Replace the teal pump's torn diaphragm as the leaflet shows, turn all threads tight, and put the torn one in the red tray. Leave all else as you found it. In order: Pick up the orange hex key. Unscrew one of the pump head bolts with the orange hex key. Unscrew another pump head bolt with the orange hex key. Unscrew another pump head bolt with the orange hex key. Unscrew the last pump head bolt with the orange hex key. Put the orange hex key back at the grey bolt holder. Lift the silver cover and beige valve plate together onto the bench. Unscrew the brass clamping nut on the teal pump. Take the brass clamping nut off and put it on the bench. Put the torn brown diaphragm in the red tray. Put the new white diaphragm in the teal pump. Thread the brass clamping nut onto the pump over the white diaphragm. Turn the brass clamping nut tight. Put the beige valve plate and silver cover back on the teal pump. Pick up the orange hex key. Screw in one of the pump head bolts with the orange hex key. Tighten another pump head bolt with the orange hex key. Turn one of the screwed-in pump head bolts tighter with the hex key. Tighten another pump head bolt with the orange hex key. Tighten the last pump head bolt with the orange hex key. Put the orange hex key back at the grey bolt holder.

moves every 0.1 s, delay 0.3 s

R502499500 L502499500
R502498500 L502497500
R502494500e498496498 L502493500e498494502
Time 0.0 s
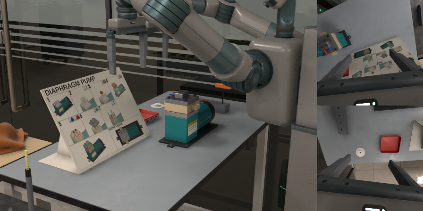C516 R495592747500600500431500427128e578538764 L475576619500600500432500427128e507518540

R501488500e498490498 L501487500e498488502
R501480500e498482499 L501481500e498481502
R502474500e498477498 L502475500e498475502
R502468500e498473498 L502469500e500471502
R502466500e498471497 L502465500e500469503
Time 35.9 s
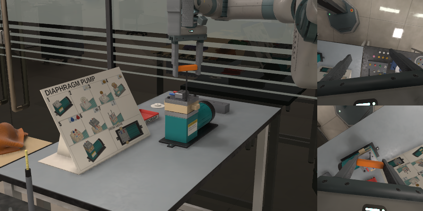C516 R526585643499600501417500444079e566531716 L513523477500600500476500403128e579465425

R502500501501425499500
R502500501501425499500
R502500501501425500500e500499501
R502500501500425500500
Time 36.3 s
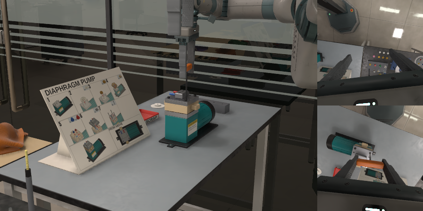C516 R526585643500600500485500401079e567531717 L513523477500600500476500403128e579465425

R502500501500429500500
R502497501500448499500
R502494501501474499500
R502494501501511499500
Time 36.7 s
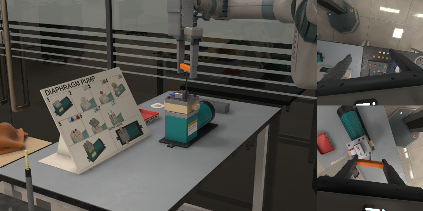C516 R526585643499600500562500421079e567531717 L513523477500600500476500403128e579465425

R502494501501542500500
R502497500500562500500e500496501
R501498500500571501500
R501499500499573500500
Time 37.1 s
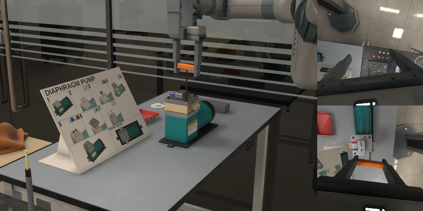C516 R526584643500600501567500426079e566530716 L513523477500600500476500403128e579465425

R500499500499574500500
R501499500499574500500
R501499500500575500500
R501499501500575500500e500499500
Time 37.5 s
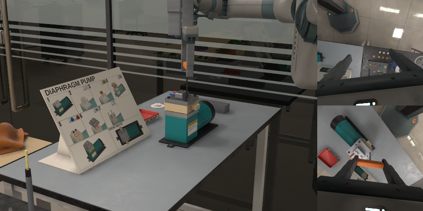C516 R526584643500600500494500400079e566530717 L513523477500600500476500403128e579465425

R501500501500575500500
R501500501500574500500
R501500500500574500500
R501499500500574500500e500497501
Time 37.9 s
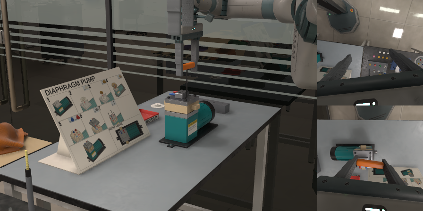C516 R526584643500600500423500436079e566530717 L513523477500600500476500403128e579465425

R501499500500575501500
R501499501500575501500
R502499501500575501500
R502499501499575500500
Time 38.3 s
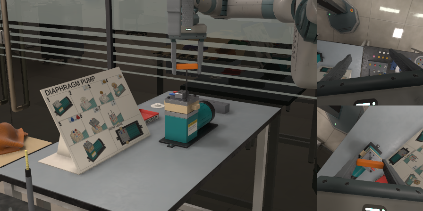C516 R526584643500600500401500513079e566529717 L513523477500600500476500403128e579465425

R502499501499575500500
R501499501500575500500
R501499501500574500500e499498499
R501499500500574500500
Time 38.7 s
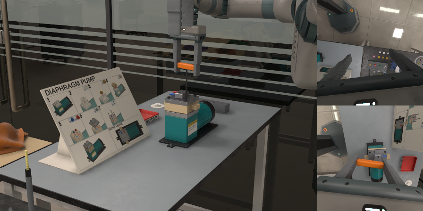C516 R526584643500600500442500582079e567529717 L513523477500600500476500403128e579465425

R502499500500574500500
R502499500500575500500
R502499501500575500500e499497499
R501499501500575500500
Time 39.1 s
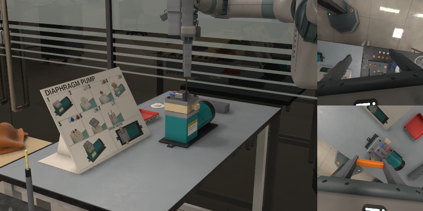C516 R526584643500600500520500598079e567529717 L513523477500600500476500403128e579465425

R501500501500571500500
R501501500500552500500
R501503500
R501504500
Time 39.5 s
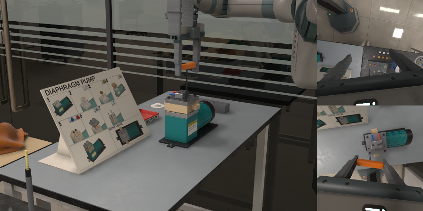C516 R526584644500600500585500552079e567528717 L513523477500600500476500403128e579465425

R502504500
R502503501500501500500
hold
hold
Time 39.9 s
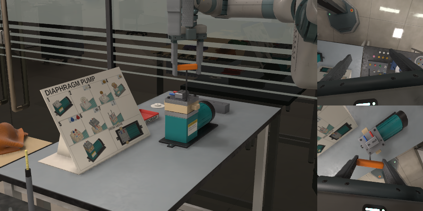C516 R526585643500600500596500529079e567529717 L513523477500600500476500403128e579465425

R502500501500477500500
R502500501501454500500
R502500501501435500500
R501500501501429500500e499498500
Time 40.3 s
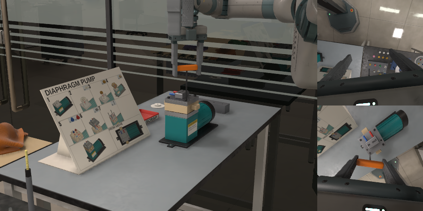C516 R526585643500600500595501532079e567530717 L513523477500600500476500403128e579465425

R501500501500427499500
R501500501500426499500
R501500501500425500500
R502500501500425500500
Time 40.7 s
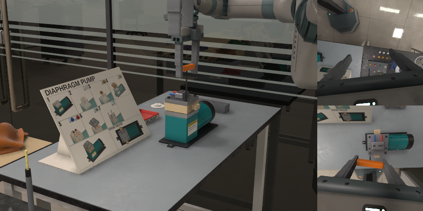C516 R526585643500600500549500587079e567529717 L513523477500600500476500403128e579465425

R502500501500425500500e500500500
R502500501501425500500
R502500501501425500500
R502500500501426500500
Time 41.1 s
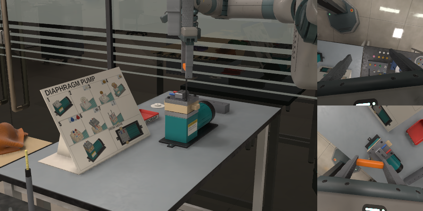C516 R526585643500600500469500595079e567530717 L513523477500600500476500403128e579465425

R501500501501426499500e498500499
R501500501500426499500
R501500501500425499500
R502500501500425500500
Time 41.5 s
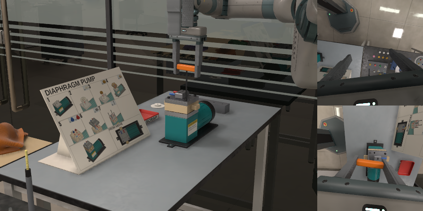C516 R526585643499600500409499542079e567530717 L513523477500600500476500403128e579465425

R502500500500425500500e499498500
R502500500501425500500
R502500500501425500500
R502500500501425500500
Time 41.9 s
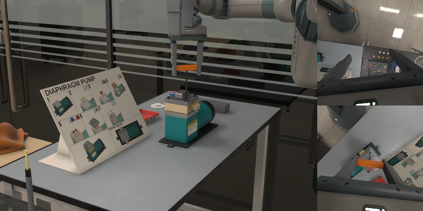C516 R526585643499600500408499462079e567530717 L513523477500600500476500403128e579465425

R502500501500426499500
R502500501500426499500e500501500
R502500501500426499500
R502500501500425500500
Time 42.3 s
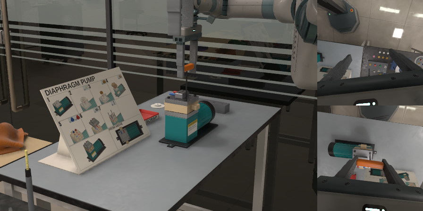C516 R526585643499600500465500406079e567530717 L513523477500600500476500403128e579465425

R502500501501425500500
R502500501501429500500e499498500
R502497501501448500500
R502494501500474499500
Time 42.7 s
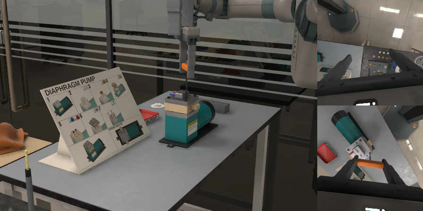C516 R526585643499600500545500411079e567530717 L513523477500600500476500403128e579465425

R502494501500511499500
R502494501500542499500
R501497500500562500500
R501498500500571500500
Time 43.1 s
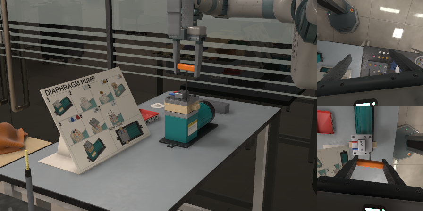C516 R526584643500600500576500435079e567529717 L512523477500600500476500403128e579465425

R501499500500573500500
R501499500500574500500e499499499
R501500500500574500500
R501499500500575500500
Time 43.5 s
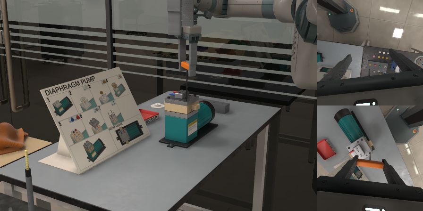C516 R526584643500600500514500401079e567529717 L513523477500600500476500403128e579465425

R501500501500575500500e499498499
R501499501500575500500
R501499501500574501500
R501499500500574501500
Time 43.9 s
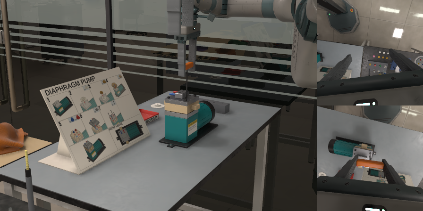C516 R526584643500600500437500422079e566528717 L513523477500600500476500403128e579465425

R501499500500574501500e500499500
R501499501499575500500
R501499501499575500500
R502500501499575500500e501499500
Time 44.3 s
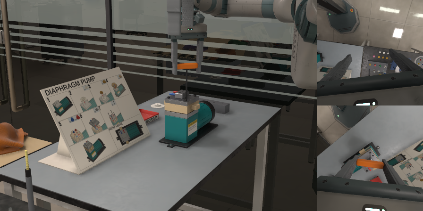C516 R526584643500600501400500492079e566528717 L513523477500600500476500403128e579465425

R501499500500575500500
R501499501500574500500
R501499500500574500500
R502499501500574500500e500499500
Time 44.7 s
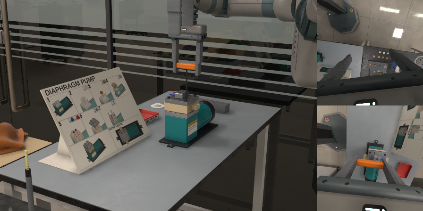C516 R526584643500600500427500568079e567528717 L513523477500600500476500403128e579464424

R502499501500575500500
R502499501500575500500
R502499500500575500500e500497501
R502499500500575500500
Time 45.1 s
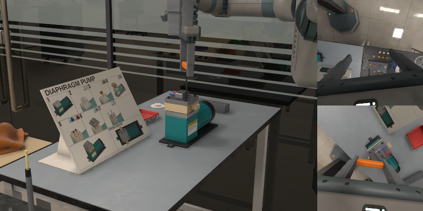C516 R526584643500600500500500600079e567527717 L513523477500600500476500403128e579464424

R501499500500575500500
R501499500500571500500
R501501501500552500500
R502503501
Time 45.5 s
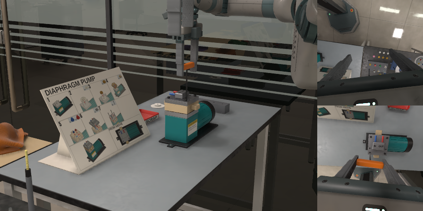C516 R526584643500600500574500568079e567527717 L513523477500600500476500403128e579465425

R502504501
R502504500
hold
R501502501
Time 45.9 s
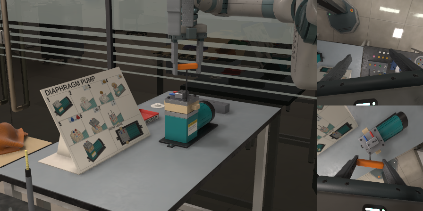C516 R526585643500600500596500529079e567527717 L513523477500600500476500403128e579465425

hold
hold
hold
R502501501501477500500
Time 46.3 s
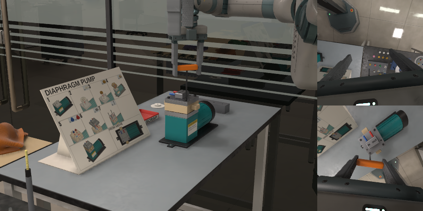C516 R526585643500600500596501529079e567528717 L513523477500600500476500403128e579465425

R502501501501454500500e498499498
R502500501501435500500
R501500501500428500500
R501501501500426499500
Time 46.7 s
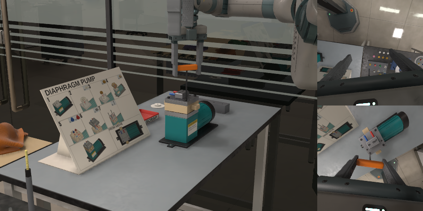C516 R526585643499600500589500545079e567528717 L513523477500600500476500403128e579465425

R501501501500425499500e500500501
R502501501500425500500
R502500501500425500500
R502501501500425500500
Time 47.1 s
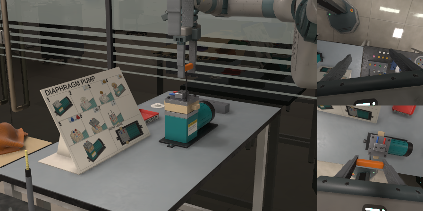C516 R526585643500600500530500596079e567528717 L513523477500600500476500403128e579465425

R502501501501425500500
R502501501501425500500e498500498
R502501501501425500500
R502501501500424500500
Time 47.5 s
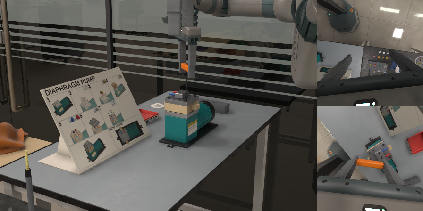C516 R526585643500600500450500587079e567528717 L513523477500600500476500403128e579465425

R501501501500424499500
R502501501500425499500
R502501500501425499500e498498500
R502501500501425500500
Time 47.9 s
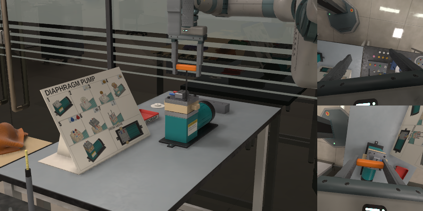C516 R526585643499600500402499522079e567528717 L513523477500600500476500403128e579464425

R502501500501425500500
R502501501500425500500
R502501501500425499500
R502501501500424499500
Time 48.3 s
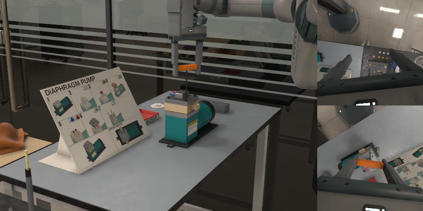C516 R526585643499600500418500443079e567528717 L513523477500600500476500403128e579465425

R502501501501424500500e499500499
R502501501501424500500
R502501501501425500500
R502501501500425500500
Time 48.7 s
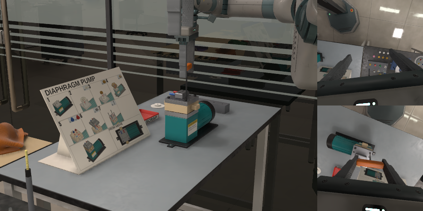C516 R526585643500600500487500401079e567528717 L513523477500600500476500403128e579465425

R502500501500429500500
R502495501500448500500
R501488503e499491499
R498477516501495500500
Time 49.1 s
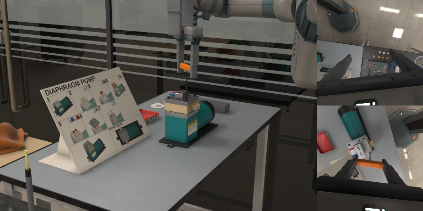C516 R526585643500600500563500423079e567529717 L513523477500600500476500403128e579465425

R494470532501511500500
R490475548500520500500
R487486557500524500500
R488508557500525500500
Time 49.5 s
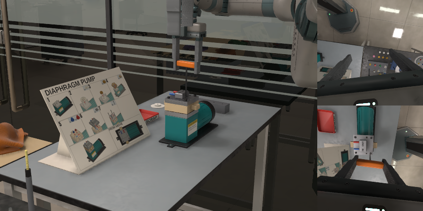C516 R525580647500600500578500437079e569525719 L513523477500600500476500403128e579464424

R489525551500527500500
R493527535500539500500
R496517519501554500500e511506506
R499506506501565501500
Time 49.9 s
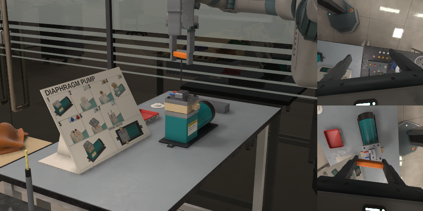C516 R521579664500600500558499419079e579525724 L513523478500600500476500403128e579464424

R501500501501571501500
R501499499500572500500
R501499500499573500500
R501499500499573500500e498499499
